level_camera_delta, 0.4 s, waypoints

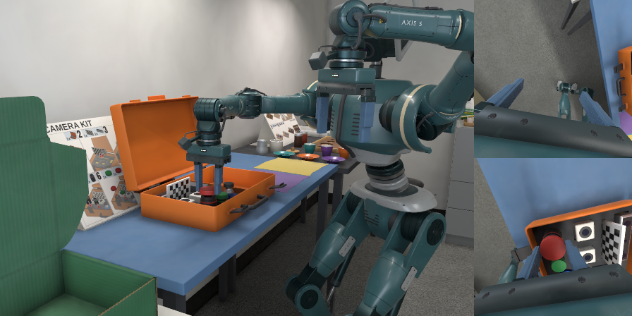R -73 314 1066, 0 100 1, -89 -1 46, 47. L 205 118 796, 0 100 0, -46 0 89, 110. Base. Camera 417, 0 21 98, 100 -1 0

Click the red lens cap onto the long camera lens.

R500508500500500500492 B500500500
